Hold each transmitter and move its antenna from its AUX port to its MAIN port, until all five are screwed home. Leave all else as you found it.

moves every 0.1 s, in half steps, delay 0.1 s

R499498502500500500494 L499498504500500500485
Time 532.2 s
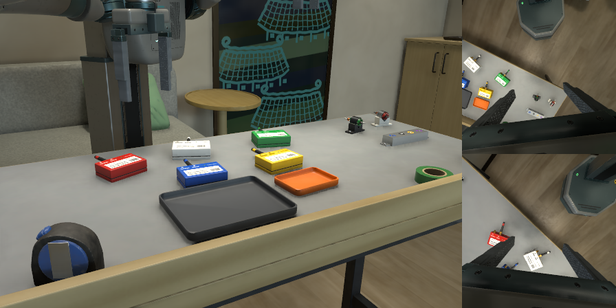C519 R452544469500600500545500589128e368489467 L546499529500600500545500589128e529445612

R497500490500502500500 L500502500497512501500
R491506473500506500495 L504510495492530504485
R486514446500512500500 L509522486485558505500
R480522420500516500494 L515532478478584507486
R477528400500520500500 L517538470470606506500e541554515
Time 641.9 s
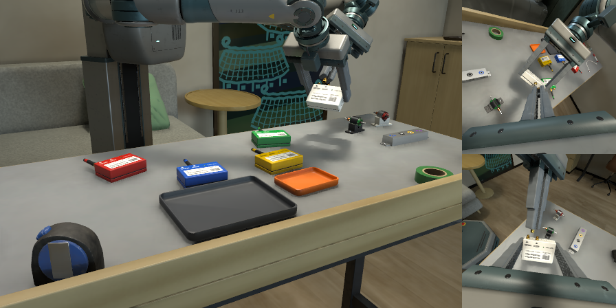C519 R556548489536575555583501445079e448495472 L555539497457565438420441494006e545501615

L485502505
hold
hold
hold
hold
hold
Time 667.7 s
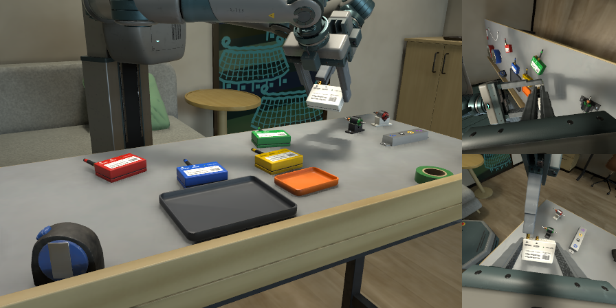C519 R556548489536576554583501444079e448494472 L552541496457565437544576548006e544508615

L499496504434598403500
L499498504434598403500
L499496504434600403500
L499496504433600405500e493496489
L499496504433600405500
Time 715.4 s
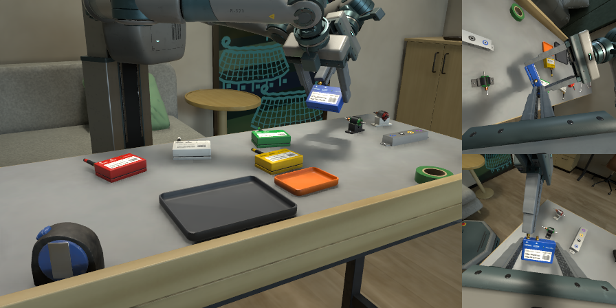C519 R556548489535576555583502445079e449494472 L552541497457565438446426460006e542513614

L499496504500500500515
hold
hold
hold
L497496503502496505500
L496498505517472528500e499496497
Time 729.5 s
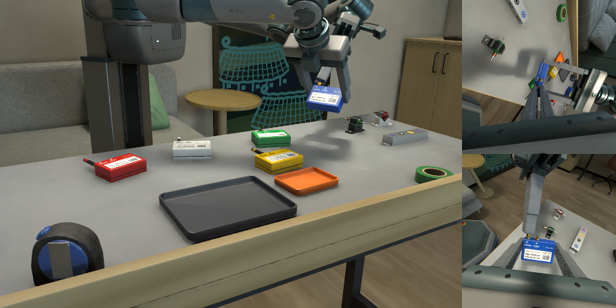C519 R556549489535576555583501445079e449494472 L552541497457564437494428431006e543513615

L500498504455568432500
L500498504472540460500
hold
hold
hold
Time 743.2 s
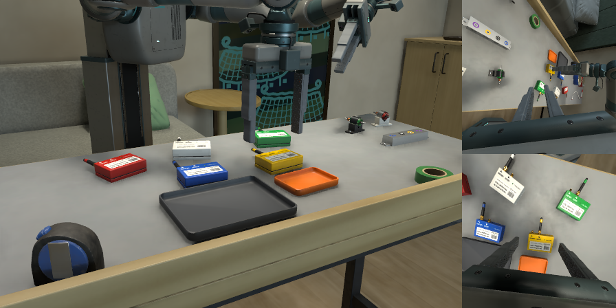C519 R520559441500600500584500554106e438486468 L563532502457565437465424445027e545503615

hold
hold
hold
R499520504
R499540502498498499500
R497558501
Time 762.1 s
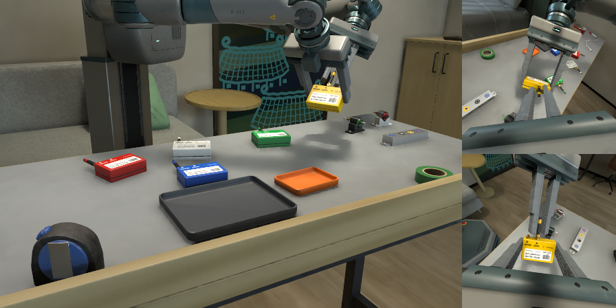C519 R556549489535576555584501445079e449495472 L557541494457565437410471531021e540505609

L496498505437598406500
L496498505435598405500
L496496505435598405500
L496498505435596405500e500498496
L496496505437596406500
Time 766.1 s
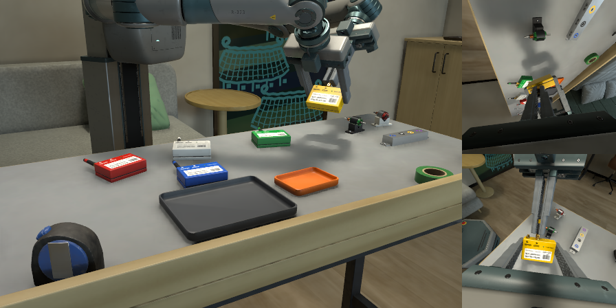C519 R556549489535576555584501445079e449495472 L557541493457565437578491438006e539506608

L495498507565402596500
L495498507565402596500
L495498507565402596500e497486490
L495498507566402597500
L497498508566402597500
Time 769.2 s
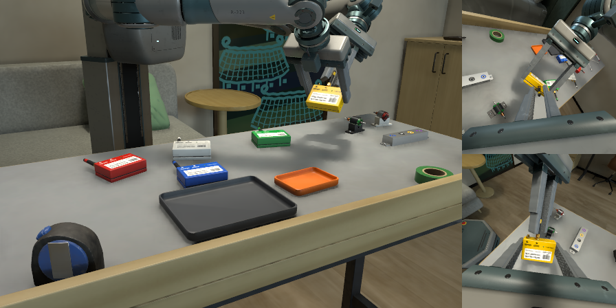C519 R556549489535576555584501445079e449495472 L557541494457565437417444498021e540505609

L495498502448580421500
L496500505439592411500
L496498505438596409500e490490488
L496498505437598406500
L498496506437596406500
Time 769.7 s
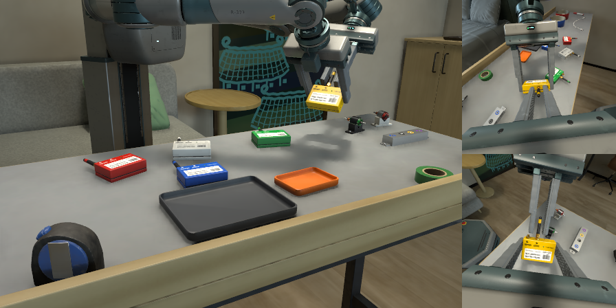C519 R556549489535576555584501445079e449495472 L557541494457565437418500557021e540505608

L498496506437596406500
L498498506437598406500
L496498505435598405500
L496498505435598405500
L496498505435598405500
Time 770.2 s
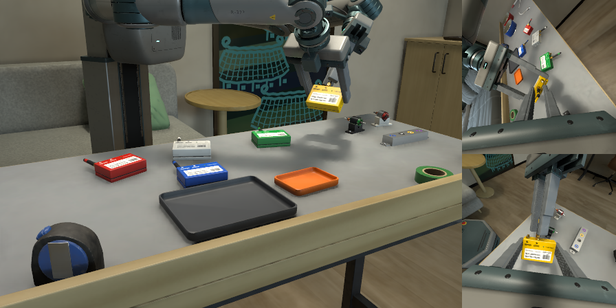C519 R556549489535576555584501445079e449495472 L557541494457565437488565575021e539505608

L496496505437596406500
L496496505437596404500
L496496505437596404500e495492490
L498496506437598406500
L498496506437598406500
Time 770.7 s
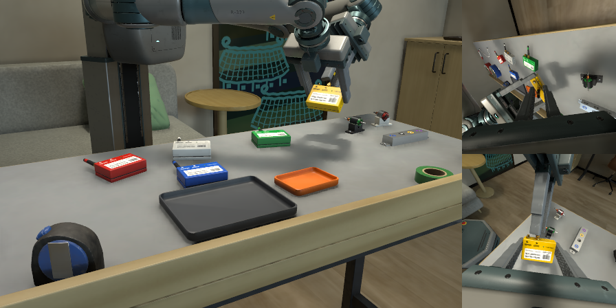C519 R556549489535576555584501445079e449495472 L557541494457565437570568522021e539506608

L496496505435598405500
L496498505435598405500
L496498505435596405500
L496498505437596406500
L496498505437596406500
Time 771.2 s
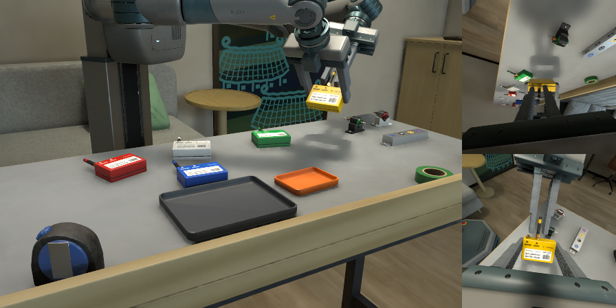C519 R556549489535576555584501445079e449495472 L557541494457565437585506448021e539506607

L498496506437596406500e496488492
L498498506435598405500
L499498504435598405500
L498496506435598405500
L496496505435596405500
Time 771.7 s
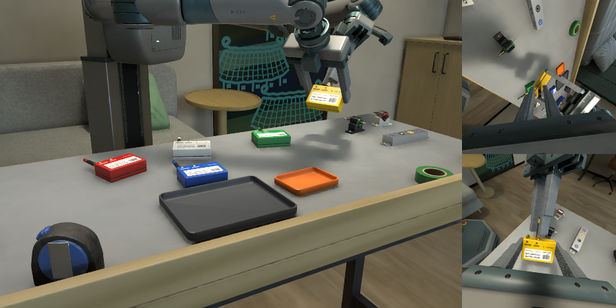C519 R556549489535576555584501445079e449496472 L557541494457565437519439423021e539506607

L496496505438592409500
L498498506449576426500
L496498505464556446478
L496498505480532469500
L496498505489516483500
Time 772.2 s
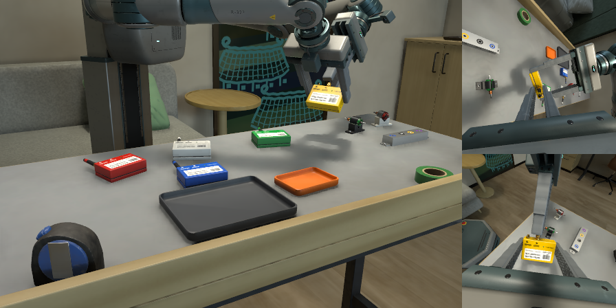C519 R556549489535576555584501445079e449495472 L557541494457565437448425458007e539507607

L498498506
L498498506501496503500
L498498506519470528500
L498498506539440557500
L498498506554418580500
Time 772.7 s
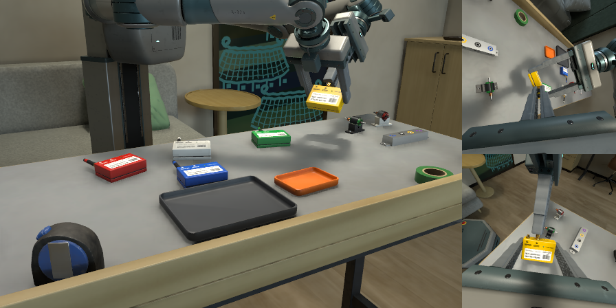C519 R556549489535576555584501445079e449495472 L557541494457565437452425455006e539507607

L498498506561406589500e498490495
L498498506563402594500
L498498506565402595500
L498498506565400595500
L498498506567400595500
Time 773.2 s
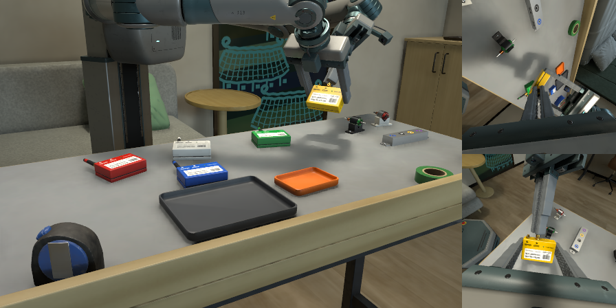C519 R556549489535576555584501445079e449496472 L557541494457565437536448422006e539507608

L498498506567400595500
L497498508565402596500
L497498508565402596500e496488492
L495500507565402596500
L497498508566402597500
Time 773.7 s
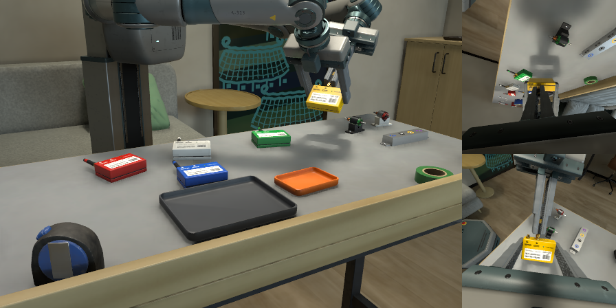C519 R556549489535576555584502445079e449496472 L557541493457564437590522462006e539507608

L495498507566402597500
L495498507566402597500
L495498507567402595500
L495498507566402597500
L495498507566402597500
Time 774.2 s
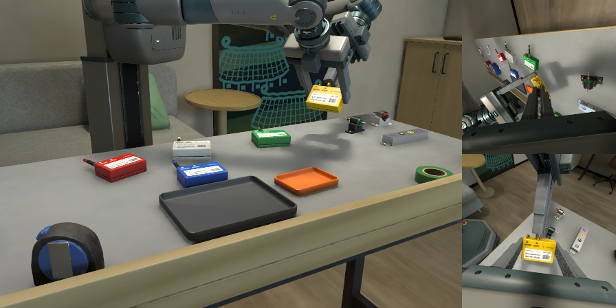C519 R556549489534576555584502445079e449495472 L557541494458565437555574539006e539506608

L495496507565402596500e496488492
L495496507565402596500
L497496508565402596500
L497496508565400596500
L495496507565400596500
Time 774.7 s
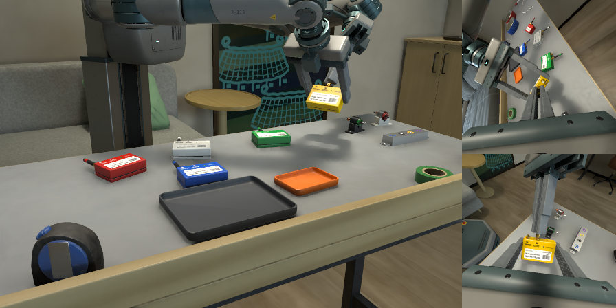C519 R556549489535576555584502445079e449495472 L557541494457565437466553578006e540505608

L495496507565400596500
L497496508565402596500
L497496508565402596500
L498496506565400596500e495484490
L496496505561404593500
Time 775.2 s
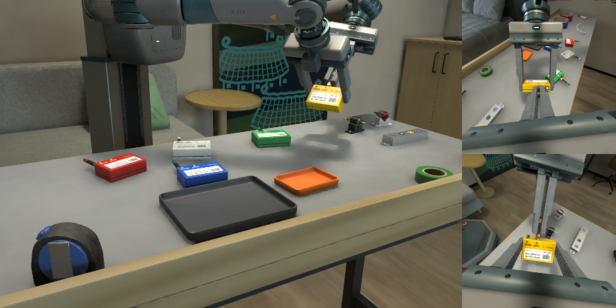C519 R556549489535576555584501445079e449495472 L557541494457565437410479540006e540505608

L496498505545430568500
L498498506526460539500
L498498506
hold
hold
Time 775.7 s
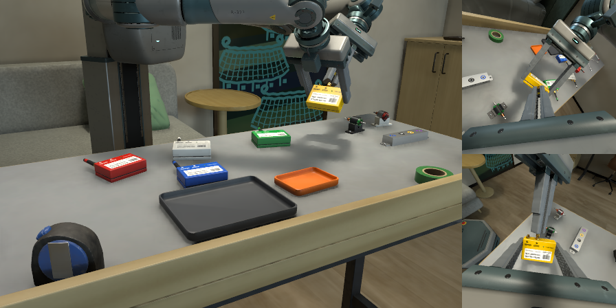C519 R556549489535576555584501445079e449495472 L557541494457565437418443497006e540504608

hold
L499494508
L500490513
L498488516
L493488519
L483490522
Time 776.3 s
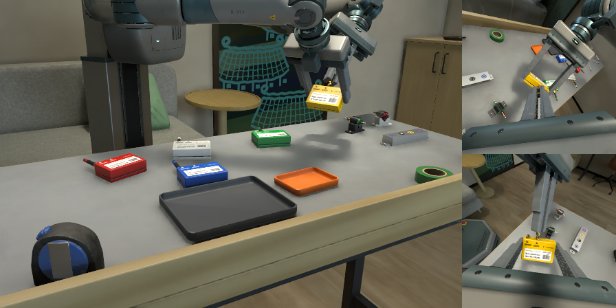C519 R556549489535576555584501445079e449495472 L557540495457565437418443496006e541504610

L477494521
L475498521
L475500516
L481500510
L485502505
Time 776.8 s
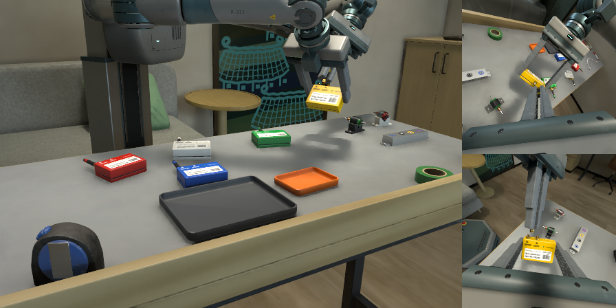C519 R556549489535576555584501445079e449495472 L554540498457565437418443496006e545508616

hold
L495500502
hold
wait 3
L497496501
hold
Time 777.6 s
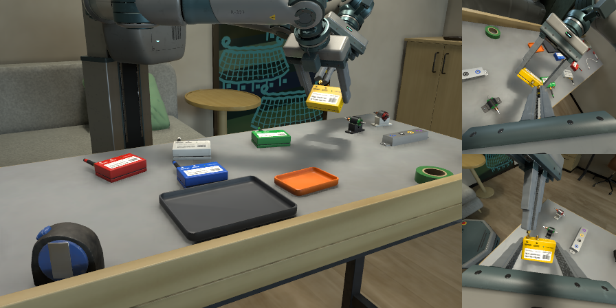C519 R556549489535576555584501445079e449495472 L553540498457565437418443497006e545509617

hold
hold
L497498501
L497500501
L496502499
L494504498
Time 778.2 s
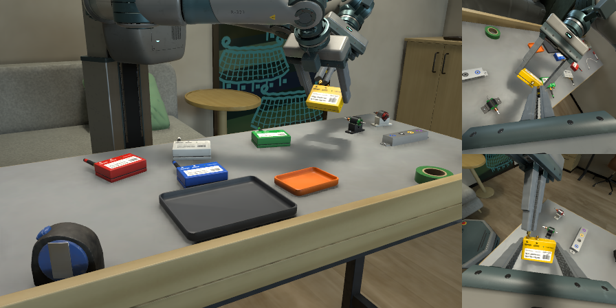C519 R556549489535576555584501445079e449495472 L552540497457565437418443497006e545509617

L494504498
hold
hold
hold
L497498503481530470500
L497498503460560440500
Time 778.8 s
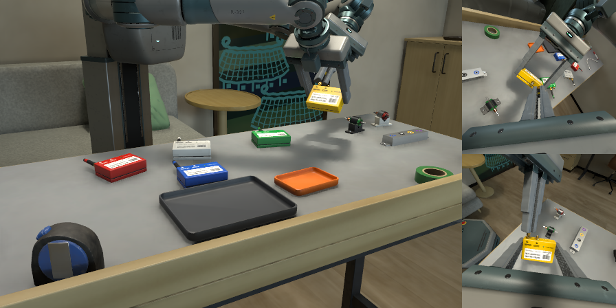C519 R556549489535576555584501445079e449495472 L552541497457565437418443497006e545509616

L497498503444584415500
L497498503439594407500
L499498502435598404500e495500492
L499498502435600404500
L499498502435600404500
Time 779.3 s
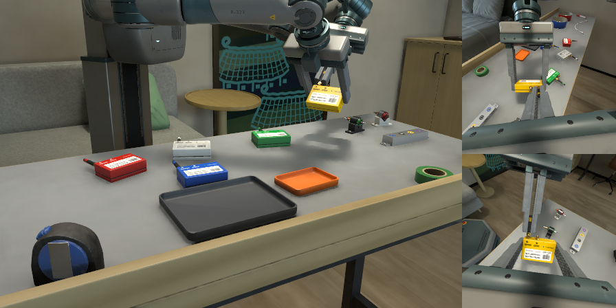C519 R556549489535576555584501445079e449495472 L552541497458565437415495552006e544511616

L497498503435598404500
L497498503435598404500
L497498503435598404500
L497498503435600404500
L497498503435600404500e493498489
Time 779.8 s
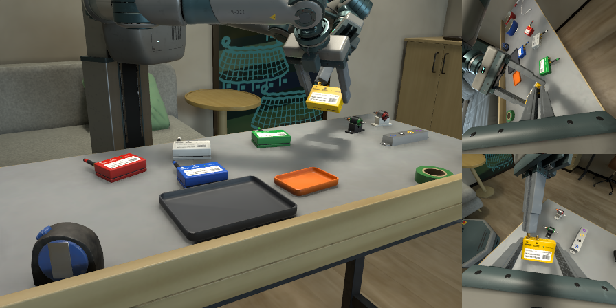C519 R556549489535576555584501445079e449495472 L552541497458565436483563576006e544512616

L497498503435600404500
L497498503435598404500
L497498503437598406500
L497498503437598406500
L499498504437600404500
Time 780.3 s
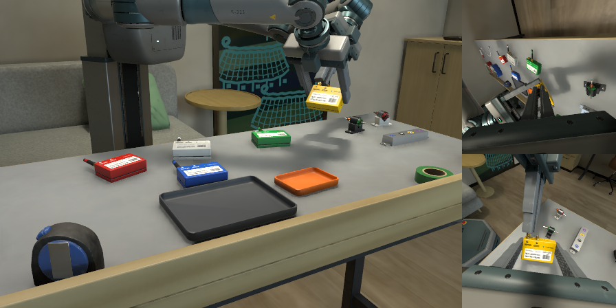C519 R556549489534576555584501445079e449495472 L552541497458565436568569525006e544513616

L499496504435600404500
L498496506435600404500e495492492
L498496506435600404500
L500496506435598404500
L500496506435600404500
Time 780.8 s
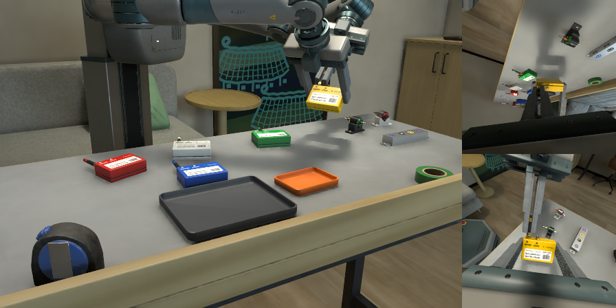C519 R556549489535576555584501445079e449495472 L552541497457565437586508450006e543512615

L500496506435600404500
L500496506435600404500
L500498506434600403500
L498498506434600403500e498496495
L498498506434600403500
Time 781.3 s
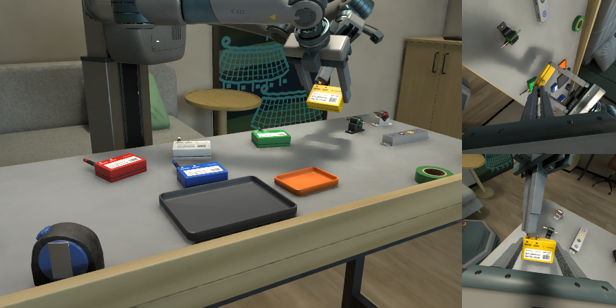C519 R556548489535576555583501445079e449495472 L552541497457565438519439423006e542513614

L500496506439594407500
L500496504455570432500
hold
hold
L499496504496506494500
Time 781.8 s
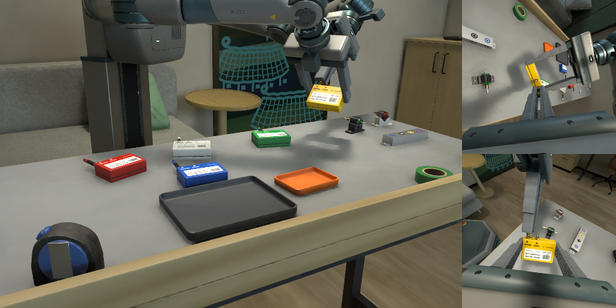C519 R556549489535576555583501445079e449495472 L552541497457565438445426461006e542513614

hold
hold
hold
L500496506500500500515
hold
hold
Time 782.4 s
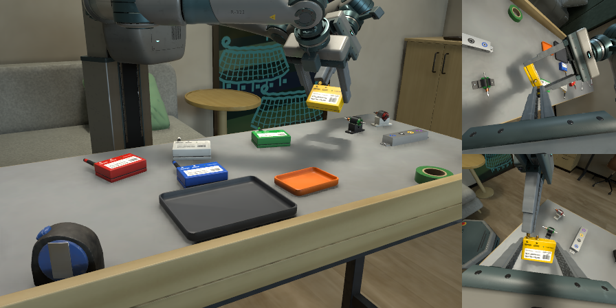C519 R556549489535576555583502445079e449495472 L552541497457565438443427462015e542513614

L497496503
L497498503503494503500
L497498501517470528500
L497500501537440556500
L497500503550418578500
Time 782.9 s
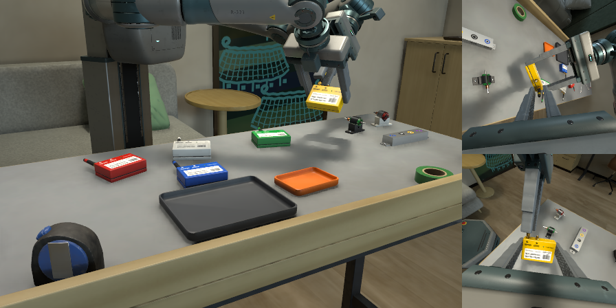C519 R556549489535576555584501445079e449495472 L552541497457565437452425455021e543513614

L497498503559408588500e497496497
L499498504562404591500
L499496504561404593500
L499498504563402594500
L497498503563402596500e499492497
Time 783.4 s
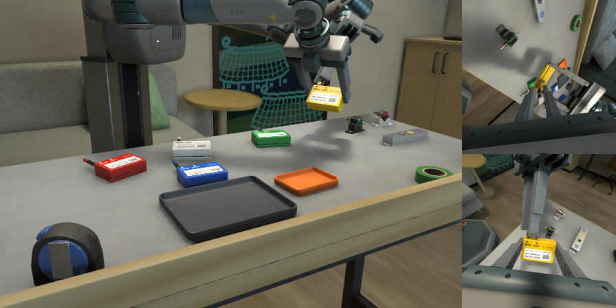C519 R556549489535576555584501445079e449495472 L552541497458565437534447422021e543513615

L499498504563402596500
L499496504563402594500
L499496504563404594500
L499496504563404594500
L497498503563404594500
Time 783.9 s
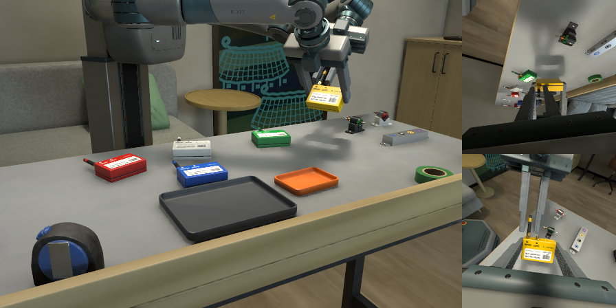C519 R556549489535576555584501445079e449495472 L552541497458565437589519460021e543512615

L498498506563402594500
L496498505563402594500e500492496
L498498506563402596500
L499496504561402595500
L499496504561402595500
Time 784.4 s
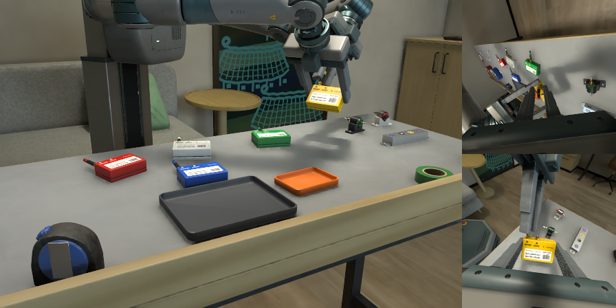C519 R556549489535576555584501445079e449495472 L552541497458565437559572535021e544512615

L499498504563404594500
L499498504563404594500e496488492
L497496503563404594500
L497496503563402594500
L499496504563402596500
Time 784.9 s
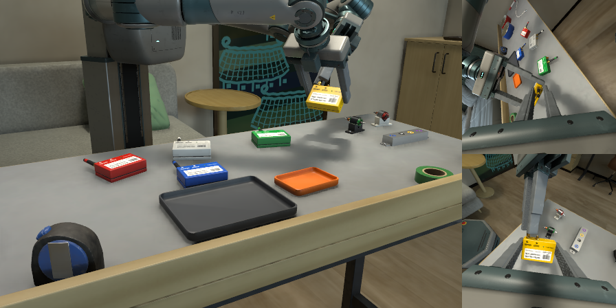C519 R556549489535576555584501445079e449496472 L552541497458565437473557578021e544511615

L499496504561402595500
L499498504561402595500
L497498503563402594500e498490495
L497498503563404594500
L499496504560406591500
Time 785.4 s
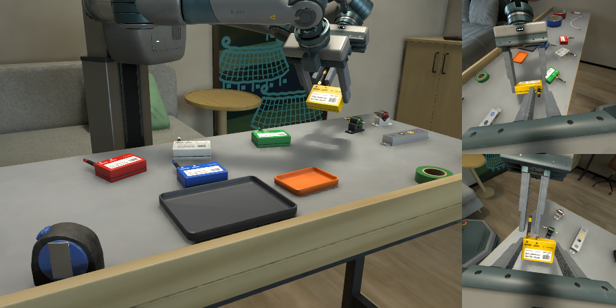C519 R556549489535576555584501445079e449496472 L552541497458565437412487546021e544511616

L499496504549424574500
L499496504536444554478
L499498504520468531500
L497498503
hold
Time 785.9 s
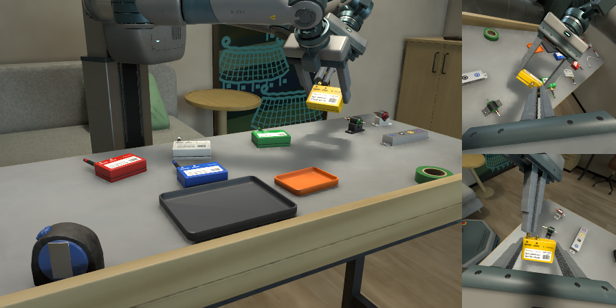C519 R556549489535576555584501445079e449495472 L552541497458565437418443497006e545510616

L499498504497502497500
L499498504481528472500
L499498504461558443500
L499498504446582420500e495498492
L499498504440594409500
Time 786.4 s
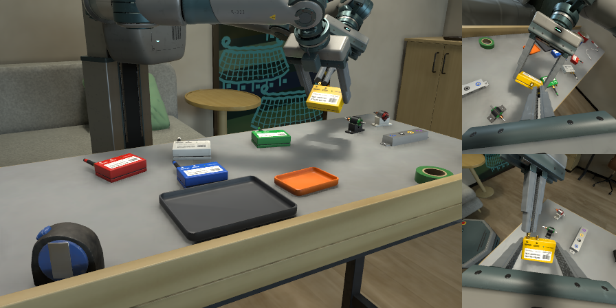C519 R556549489535576555584501445079e449495472 L552541497458565437411459518006e545510616

L499498504437598406500
L499498504435598404500
L497498503435598404500
L497498503435600404500
L499498504435600404500
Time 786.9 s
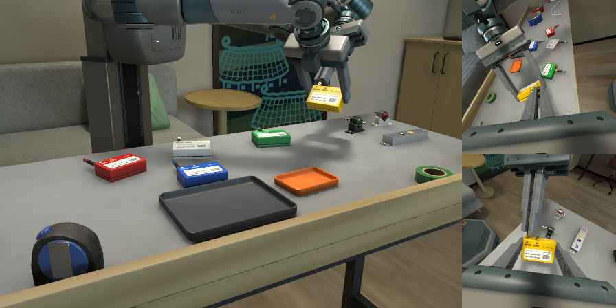C519 R556549489535576555584501445079e449495472 L552541497458565437441533573006e544511616

L499498504435600404500e493496491
L499498504435600404500
L498498506435598404500
L498498506435598404500
L499498504435600404500
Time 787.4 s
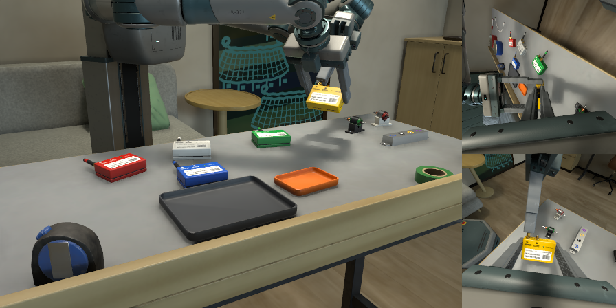C519 R556549489535576555584501445079e449496472 L552541497457565437529576558006e544511615

L499498504435600404500
L499498504436600402500
L499498504434598401500e498500495
L498498506434598403500
L498498506435600404500
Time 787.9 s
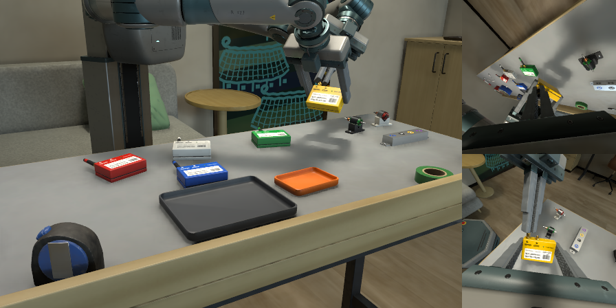C519 R556549489535576555584501445079e449496472 L552541497458565437589544486006e543513615

L498498506435600404500
L499498504435600404500
L499498504435598404500
L499498504435598404500e496496494
L499498504435598404500
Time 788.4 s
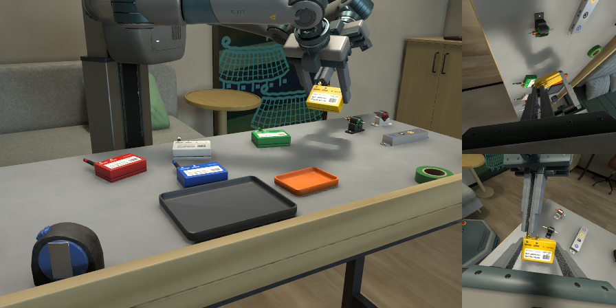C519 R556549489535576555583501445079e449495472 L552541497457565437561469427006e543513614

L499498504434600403500
L499498504434600401500
L499498504434600403500
L499498504439594407500
L499498504455568432500
